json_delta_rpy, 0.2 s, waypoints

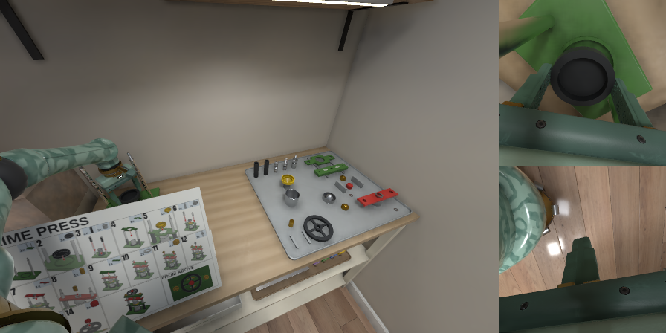R 151 -289 466, 19 -5 -98, 66 -73 17, 0. L 412 657 901, 0 -1 -100, -98 17 0, 75. Base. Head 20 38. Camera 137 30 1417, 74 27 -61, 34 -94 0

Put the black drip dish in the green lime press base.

{"right": {"position": {"x": 0.0, "y": -0.1, "z": -0.1}, "rotation": {"roll": -0.1, "pitch": -0.2, "yaw": -0.3}}, "left": {"position": {"x": -1.6, "y": -0.5, "z": -4.5}, "grip": 0.66}, "base": {"forward": -0.2, "left": 0.3, "turn_left": 0.0}}
